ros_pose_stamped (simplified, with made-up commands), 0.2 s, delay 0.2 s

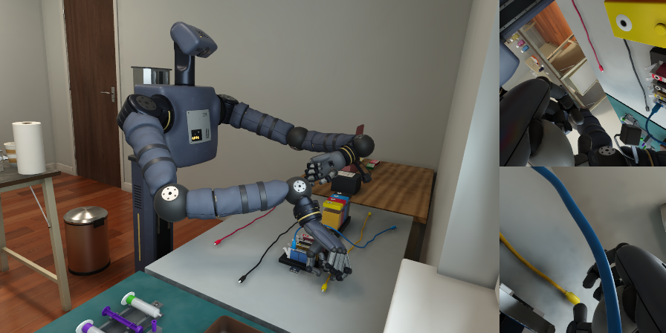R 682 -227 22, 3 -37 -93, 100 0 3, 10, tips 17 29 106, 18 65 107, 7 43 74, -10 40 66, -21 39 60. L 569 -25 186, 3 -97 -22, 90 -7 42, 5, tips 18 -32 106, 18 -62 108, 6 -44 74, -10 -41 66, -21 -39 60. Base. Camera 858 -922 469, -48 84 -25, 86 51 6
right_pose: {position: {x: 0.6819, y: -0.2268, z: 0.0218}, orientation: {x: 0.697, y: 0.691, z: -0.122, w: 0.146}}
right_gripper: {position: 0.0099}
right_thumb: {thumb_x: 0.0172, thumb_y: 0.0294, thumb_z: 0.1062}
right_index: {index_x: 0.0175, index_y: 0.0652, index_z: 0.1072}
right_middle: {middle_x: 0.0066, middle_y: 0.0433, middle_z: 0.0743}
right_ring: {ring_x: -0.0099, ring_y: 0.0399, ring_z: 0.0658}
right_little: {little_x: -0.0210, little_y: 0.0389, little_z: 0.0597}
left_pose: {position: {x: 0.5694, y: -0.0249, z: 0.1861}, orientation: {x: 0.654, y: 0.428, z: -0.323, w: 0.534}}
left_gripper: {position: 0.0055}
left_thumb: {thumb_x: 0.0176, thumb_y: -0.0321, thumb_z: 0.1063}
left_index: {index_x: 0.0179, index_y: -0.0615, index_z: 0.1076}
left_middle: {middle_x: 0.0064, middle_y: -0.0436, middle_z: 0.0740}
left_ring: {ring_x: -0.0097, ring_y: -0.0405, ring_z: 0.0661}
left_little: {little_x: -0.0215, little_y: -0.0393, little_z: 0.0597}
base: {forward: 0.0000, left: 0.0000, turn_left: 0.000}

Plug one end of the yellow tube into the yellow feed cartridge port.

right_pose: {position: {x: 0.6809, y: -0.2285, z: -0.0048}, orientation: {x: 0.689, y: 0.700, z: -0.121, w: 0.147}}
right_gripper: {position: 0.0027}
right_thumb: {thumb_x: 0.0182, thumb_y: 0.0342, thumb_z: 0.1042}
right_index: {index_x: 0.0188, index_y: 0.0580, index_z: 0.1053}
right_middle: {middle_x: 0.0066, middle_y: 0.0433, middle_z: 0.0733}
right_ring: {ring_x: -0.0099, ring_y: 0.0399, ring_z: 0.0648}
right_little: {little_x: -0.0210, little_y: 0.0389, little_z: 0.0587}
left_pose: {position: {x: 0.5698, y: -0.0248, z: 0.1860}, orientation: {x: 0.654, y: 0.428, z: -0.323, w: 0.533}}
left_gripper: {position: 0.0057}
left_thumb: {thumb_x: 0.0177, thumb_y: -0.0319, thumb_z: 0.1064}
left_index: {index_x: 0.0177, index_y: -0.0617, index_z: 0.1076}
left_middle: {middle_x: 0.0063, middle_y: -0.0437, middle_z: 0.0739}
left_little: {little_x: -0.0210, little_y: -0.0386, little_z: 0.0595}
